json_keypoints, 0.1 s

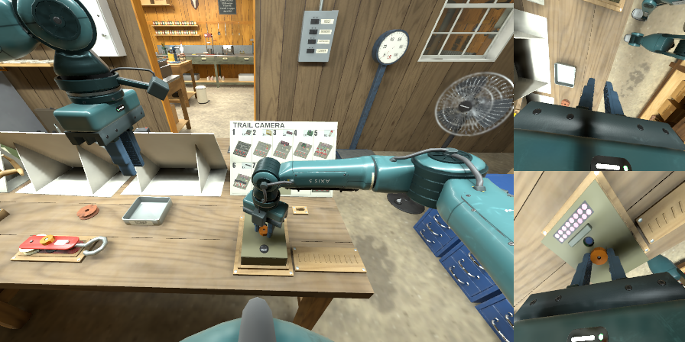R 436 -19 939, 0 1 -100, -48 -88 -1, 29. L 393 234 1204, 1 3 -100, -100 1 -1, 18. Base. Head 0 37. Camera 116 1 1400, 80 0 -61, 0 -100 0
{"right": {"points": [435.6, -21.1, 1059.2, 447.6, 2.0, 939.6, 424.1, -40.9, 938.9]}, "left": {"points": [391.5, 230.9, 1323.6, 374.0, 234.2, 1203.4, 412.3, 233.7, 1204.0]}, "base": [0.0, 0.0, 0.000], "head": [0.001, 0.650]}

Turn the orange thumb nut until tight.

{"right": {"points": [435.9, -22.9, 1059.2, 450.8, -11.2, 939.4, 421.0, -31.6, 939.1]}, "left": {"points": [391.4, 230.2, 1323.6, 374.0, 233.5, 1203.4, 412.3, 233.1, 1203.9]}, "base": [-0.1, -0.1, 0.000], "head": [0.004, 0.649]}
